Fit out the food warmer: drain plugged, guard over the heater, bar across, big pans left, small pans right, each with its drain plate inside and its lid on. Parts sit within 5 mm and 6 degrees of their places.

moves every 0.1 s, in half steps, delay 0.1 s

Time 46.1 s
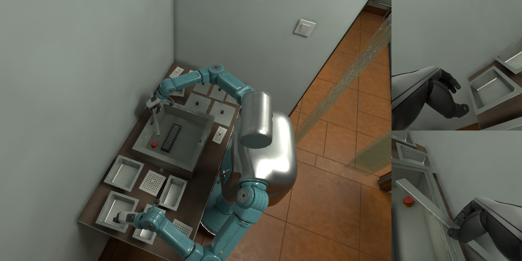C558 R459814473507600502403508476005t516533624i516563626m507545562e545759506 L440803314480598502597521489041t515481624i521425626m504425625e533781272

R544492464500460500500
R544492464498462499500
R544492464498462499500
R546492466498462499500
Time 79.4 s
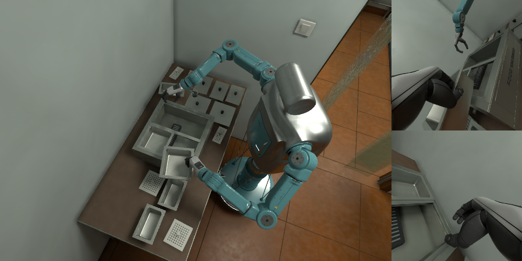C558 R481804489480598497403479484039t515520624i521574626m504574625e566749545 L512804387467592523547537420000t526446615i517440623m504452616e596788319

L520500602498530506500
L517512587499526504500
L512526556499516502500
L506534527
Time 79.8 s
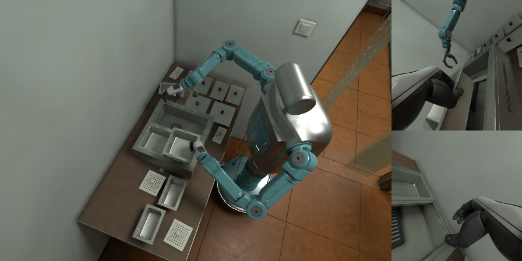C558 R481804489480598497403479484039t515520624i521574626m504574625e566749545 L517805408470591528528536411000t526446615i517440623m504452616e588790329

L503524508
L502508501502500501500
hold
hold
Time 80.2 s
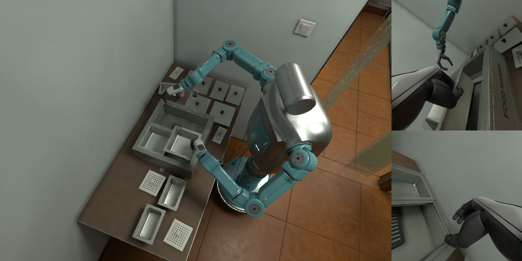C558 R481804489480598497403479484039t515520624i521574626m504574625e566749545 L518810412471591528526536410000t526446615i517440623m504452616e588792331

hold
L498516499
L498530499501498498500
L497534500498498490500
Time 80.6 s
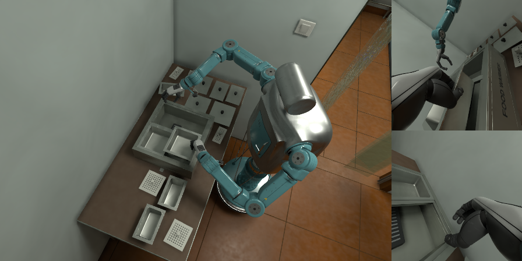C558 R481804489479598497403479484039t515520624i521574626m504574625e566749545 L517812412471591528526536410000t526446615i517440623m504452616e588792332

L496526502493500483500
L497520503492500482500
L497516500495500485500
L498514499495500488500
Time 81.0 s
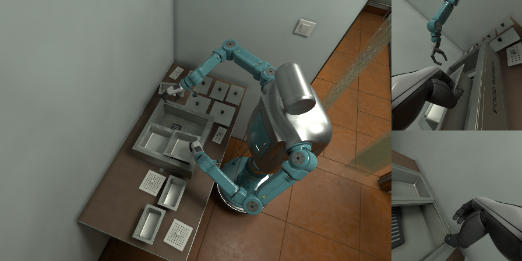C558 R481804489480598497403479484039t515520624i521574626m504574625e566749545 L517818412482595524530529409000t526446615i517440623m504452616e586792334

L499512502495500490500
hold
L500500500
hold
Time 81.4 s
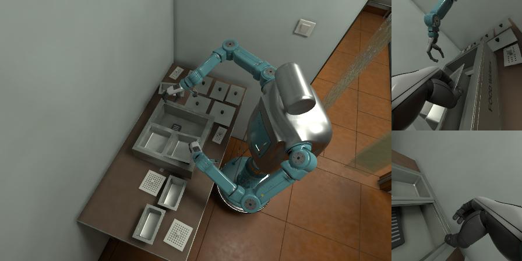C558 R481804489480598497403479484039t515520624i521574626m504574625e566749545 L517820412488597522532525408000t526446615i517440623m504452616e584791336

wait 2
L500502500495500496500t497489493i502511496m501506496
L499502502490500494500t499500500i500501500m500501500
L500502503482500493500t500501500i500499500m500499500
L503502503478500492500t499502500i500499500m500499500
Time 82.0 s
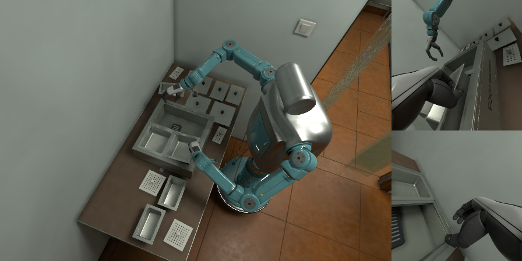C558 R481804489480598497403479484039t515520624i521574626m504574625e566749545 L517820412490598519532521408000t527446615i517439623m504451617e582790337

L502502504477500490500t499502500i500498500m500498499
L500502506474500488500t499504501i500498500m500497500
L499502504474500488500t493522507i501488501m500485505
L499502504475500489500t489533508i502482501m500479507
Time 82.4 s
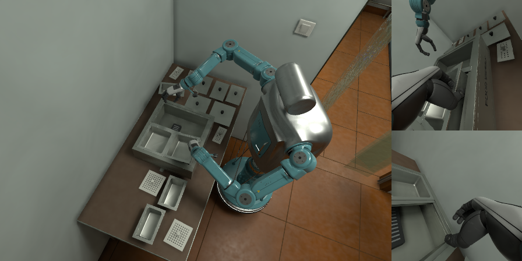C558 R481804489479598497403479484039t515520624i521574626m504574625e566749545 L517821412497600502533503406000t527450616i516435624m504448617e576786341

L497502503477500490500t487535506i502484501m500482506
L497502503480500493500t488527501i503495501
L500502503484500494500t495508500i503503500
L502502501490500496500t501495500i502506500
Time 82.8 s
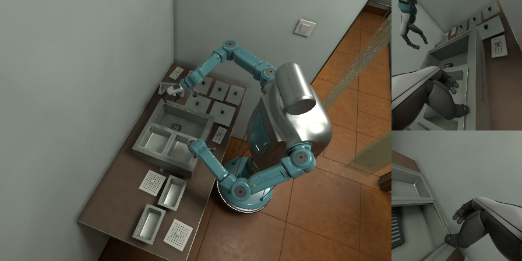C558 R481804489479598497403479484039t515520624i521574626m504574625e566749545 L517822412504599485533485407050t514488624i519418625m504427625e571781347

L504502498t503490500i501505500
L508502497498500499500t503492500i500504500
L510500495
L508498497
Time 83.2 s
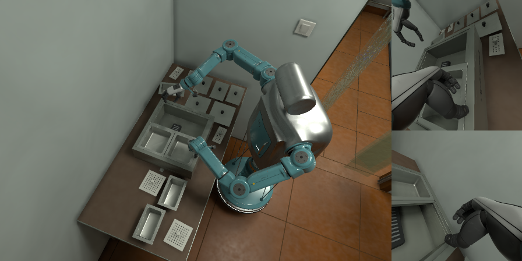C558 R481804489479598497403479484039t515520624i521574626m504574625e566749545 L518822412506598481533480408041t514482624i521425625m504427625e570780348

L503490500
L499480502
L496466502
L496458502
